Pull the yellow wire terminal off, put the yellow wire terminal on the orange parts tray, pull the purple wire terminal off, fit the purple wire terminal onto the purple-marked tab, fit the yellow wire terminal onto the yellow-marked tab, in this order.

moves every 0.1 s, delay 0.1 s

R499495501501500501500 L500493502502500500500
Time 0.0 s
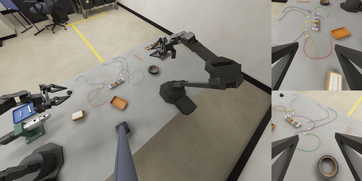C560 R526607391422561514519502598066 L400618318570551550560497420066

R493496498501496500500
R482499492502489499500
R466505482502478497500
R450511471504466494500
R440516463508458492500
R435518460512452492500
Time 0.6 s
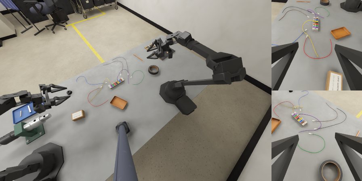C560 R519610386423564499500502600066 L400618318570551550560498420066

R435519460518448494500
R436520461523446496500
R439521463528445499500
R442521466531445502500
R447519470532444505500
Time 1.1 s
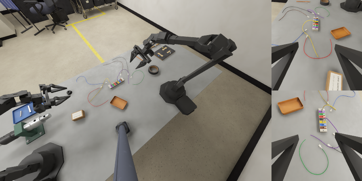C560 R494620370444576466434484573066 L400618318570551550560498420066

R452515474533444508500
R456512478534444509500
R459509482534444511500
R462508483534444511500
R464507484533444511500
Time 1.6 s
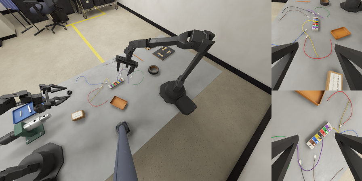C560 R477629359466588468408462492066 L400618318570551550560498420066

R467506484533444510500
R468505483532443510500
R470504485532443509500
R472503486532442508460
R474502488532442506460
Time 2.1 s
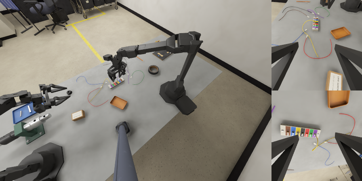C560 R465634352475596485452474416066 L400618318570551550560498420066

R476501489532442505460
R478500490531442503460
R480501491531442501468
R483504492531443498500
R487508493531443496500
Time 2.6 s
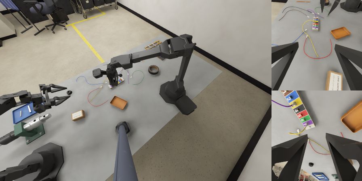C560 R458639348476597507533515407028 L400618318570551550560498420066

R489508494532442493500
R491507495532442492500
R492508495532443489500
R492507496532444488500
R492507497532445486500
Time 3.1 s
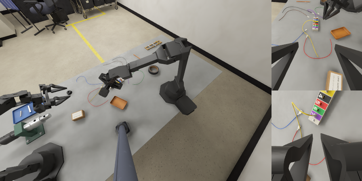C560 R455644346473592528590535473014 L400618318570551550560498420066

R493506499533445485500
R494505500530451485500
R495504501524461487500
R495501501517474491500
R496499500510485495500
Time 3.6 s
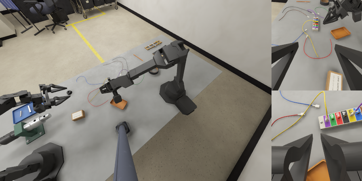C560 R453648346467584543586509550014 L400618318570551550560498420066

hold
R498496498502496500500
hold
hold
R498496500
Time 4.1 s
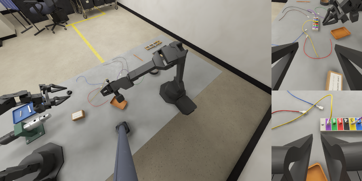C560 R453649346466582545580500561014 L400618318570551550560498420066

R498498507501500501500
R498501515501502500500
R499505523501503499500
R499507529500504499500
R495507530500504500500
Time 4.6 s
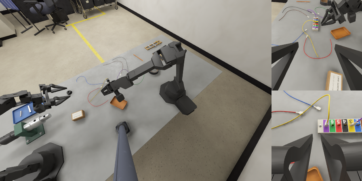C560 R453651350468582546581498559014 L400618318570551550560498420066

R492506527500503501500
R491506522500503502500
R490504517500502503500
R491501511
R492498508
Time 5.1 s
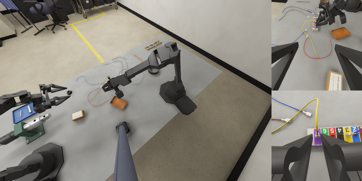C560 R452657359471583547583497556014 L400618318570551550560498420066

R493494505
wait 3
R495494500
R496495498500500502500
R496496497
R496496497
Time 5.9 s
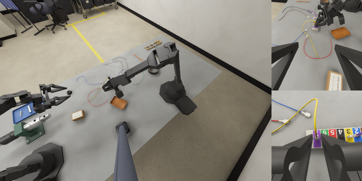C560 R452658360471583547583498556014 L400618318570551550560498420066

hold
hold
hold
R495494497501499502486
hold
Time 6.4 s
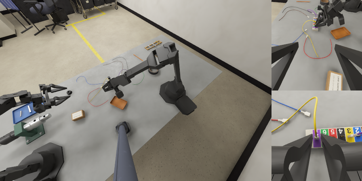C560 R452659359471583548583497555014 L400618318570551550560498420066

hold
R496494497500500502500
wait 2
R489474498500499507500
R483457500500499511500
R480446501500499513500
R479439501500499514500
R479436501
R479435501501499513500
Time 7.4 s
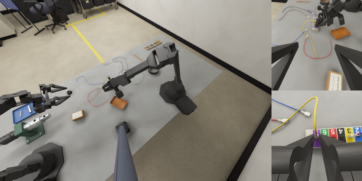C560 R452659359471583547583497555009 L400618318570551550560498420066

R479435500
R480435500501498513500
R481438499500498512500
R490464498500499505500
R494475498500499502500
